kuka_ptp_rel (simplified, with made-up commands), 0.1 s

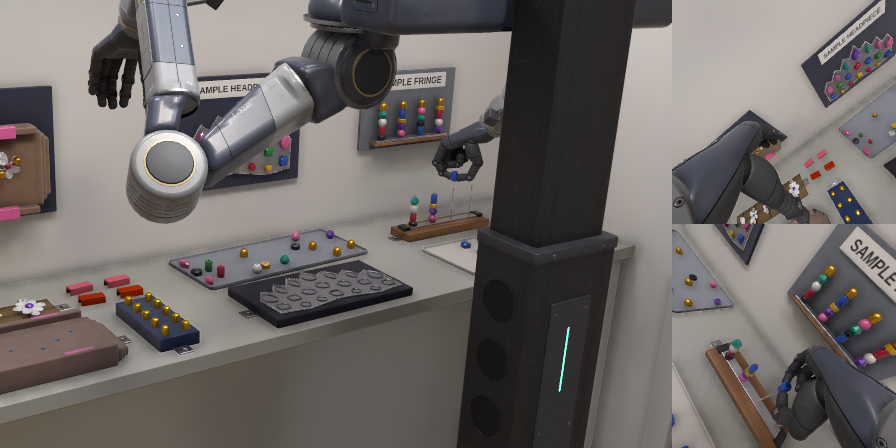R joints 47 22 -12 98 40 -95 -50, 459 -350 923, 5 3 -100, 89 45 6, 2, tips 18 34 106, 19 57 108, 6 44 65, -10 42 57, -22 41 52. L joints 91 69 -43 116 79 -104 10, 355 401 1149, 0 0 -100, -100 0 0, 96, tips 15 12 123, 21 -106 124, 4 -106 125, -13 -107 122, -28 -104 102. Torso joints 626. Base. Camera -941 947 1434, 77 -55 -31, -57 -82 6

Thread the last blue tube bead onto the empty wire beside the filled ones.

R: PTP_REL {A1 0.06, A2 -0.45, A3 0.02, A4 -0.47, A5 -0.11, A6 0.65, A7 -0.65}
R: GRIP(0.0)
